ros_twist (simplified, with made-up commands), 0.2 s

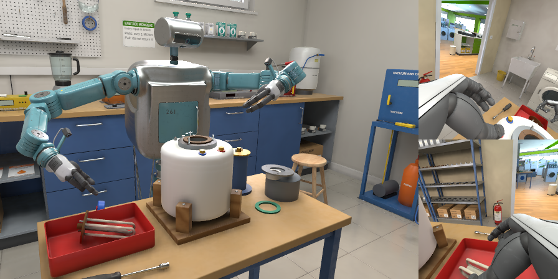R 494 -450 870, 9 71 -70, 100 -9 4, 47, tips 15 6 122, 16 91 126, 6 44 74. L 625 16 1107, -41 -71 -58, -87 50 0, 36, tips 15 -21 125, 24 -72 125, 6 -72 125. Base. Camera 1374 -579 1243, -83 50 -26, 51 86 3

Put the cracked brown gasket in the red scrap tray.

right_twist: {linear: {x: 0.002, y: 0.204, z: 0.099}, angular: {x: -0.51, y: 0.01, z: 0.61}}
right_gripper: {position: 0.033}
right_thumb: {thumb_x: 0.006, thumb_y: 0.034, thumb_z: -0.048}
right_index: {index_x: 0.003, index_y: -0.035, index_z: -0.054}
right_middle: {middle_x: 0.000, middle_y: 0.000, middle_z: 0.000}
left_twist: {linear: {x: 0.000, y: 0.000, z: 0.000}, angular: {x: 0.00, y: 0.00, z: 0.00}}
left_gripper: {position: 0.036}
left_thumb: {thumb_x: 0.000, thumb_y: 0.000, thumb_z: 0.000}
left_index: {index_x: 0.000, index_y: 0.000, index_z: 0.000}
left_middle: {middle_x: 0.000, middle_y: 0.000, middle_z: 0.000}
cmd_vel: {linear: {x: 0.000, y: 0.000}, angular: {z: 0.00}}
